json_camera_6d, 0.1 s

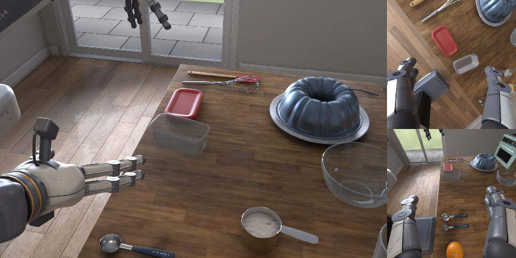R -154 49 574, 24 -16 96, 97 13 -22, 126, tips 0 -75 146, 12 74 147, -12 74 147. L -116 -285 1032, 34 76 55, 62 25 -74, 126, tips 0 75 145, 12 -74 147, -12 -74 147. Camera 686, -1 -80 -60
{"right": {"position": [-0.154, 0.049, 0.574], "rotation": [0.086, -0.978, -0.188, 0.968, 0.127, -0.218], "gripper": 0.126, "thumb": [0.000, -0.075, 0.146], "index": [0.012, 0.074, 0.147], "middle": [-0.012, 0.074, 0.147]}, "left": {"position": [-0.116, -0.285, 1.032], "rotation": [0.703, -0.595, 0.389, 0.624, 0.253, -0.740], "gripper": 0.126, "thumb": [0.000, 0.075, 0.145], "index": [0.012, -0.074, 0.147], "middle": [-0.012, -0.074, 0.147]}}

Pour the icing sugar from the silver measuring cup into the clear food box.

{"right": {"position": [-0.154, 0.049, 0.574], "rotation": [0.086, -0.978, -0.188, 0.968, 0.127, -0.218], "gripper": 0.126, "thumb": [0.000, -0.074, 0.146], "index": [0.012, 0.073, 0.147], "middle": [-0.012, 0.073, 0.147]}, "left": {"position": [-0.116, -0.285, 1.032], "rotation": [0.703, -0.595, 0.389, 0.624, 0.253, -0.740], "gripper": 0.126, "thumb": [0.000, 0.074, 0.145], "index": [0.012, -0.073, 0.147], "middle": [-0.012, -0.073, 0.147]}}
